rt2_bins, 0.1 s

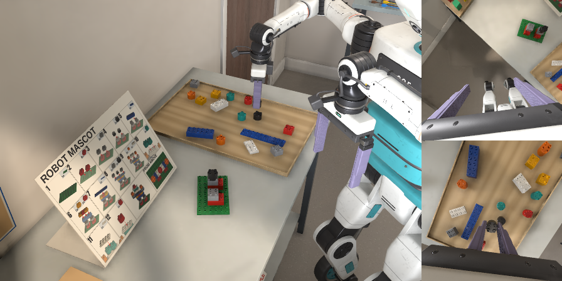R 274 -470 104, -1 -1 -100, -55 -83 1, 30. L 368 60 277, 0 0 -100, 0 -100 0, 128. Base. Camera 977 673 1001, -32 -71 -63, -91 42 0

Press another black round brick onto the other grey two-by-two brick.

0 142 141 131 129 128 130 255 128 128 128 128 128 128 0 128 128 128
